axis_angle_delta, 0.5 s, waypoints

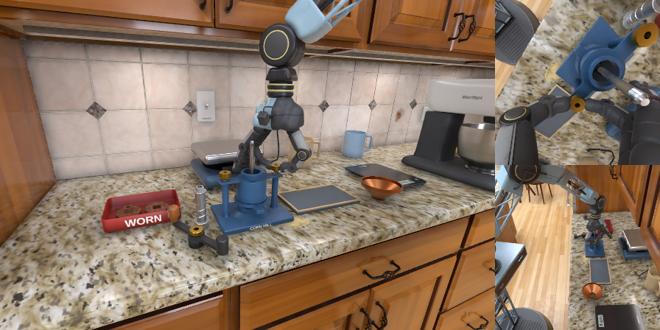R 580 389 1032, 0 0 -100, 64 77 0, 19, tips 0 -22 157, 30 97 175, 0 20 159, -30 108 170. Camera 24 553 1234, 94 -15 -31, -16 -99 2

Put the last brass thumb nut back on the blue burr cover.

position: 0.0 0.0 -0.5; rotation: 0.61 -0.73 0.30 0.1; gripper: 0.5; thumb: 0.0 1.3 -0.6; index: 0.0 -0.2 0.1; middle: 0.0 -2.1 -1.1; ring: 0.0 -0.7 0.3
